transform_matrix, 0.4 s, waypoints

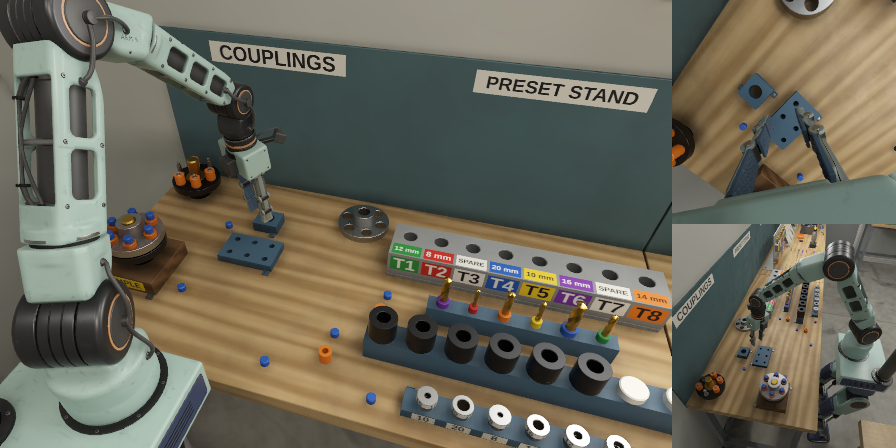R 522 -9 124, 9 -4 -99, -52 -85 -1, 42. Base. Camera -225 -414 797, 72 21 -66, 28 -96 -1
matrix: 0.847 -0.524 0.090 0.522 -0.522 -0.852 -0.045 -0.009 0.100 -0.009 -0.995 0.124; gripper: 0.042
base: 0.000 0.000 0.000

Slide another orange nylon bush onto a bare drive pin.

matrix: 0.919 -0.371 0.132 0.465 -0.368 -0.929 -0.051 -0.147 0.141 -0.001 -0.990 0.103
